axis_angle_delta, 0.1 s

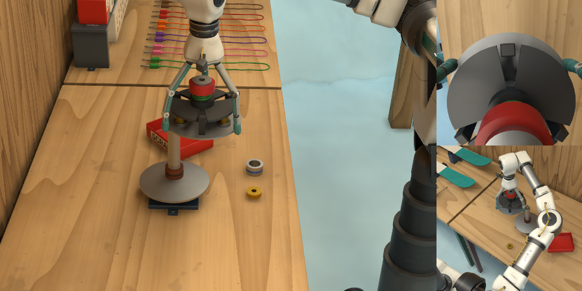R 582 57 262, 0 -1 -100, 80 -61 0, 162, tips 0 -86 200, 76 45 200, -76 45 200. Camera 689 1416 1082, -9 -83 -55, -100 9 2

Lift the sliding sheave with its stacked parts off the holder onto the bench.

position: -3.8 4.4 -1.9; rotation: 0.95 0.31 -0.07 0.3; gripper: 14.7; thumb: 0.0 4.5 0.4; index: -5.8 -3.5 0.2; middle: 5.9 -3.6 0.2
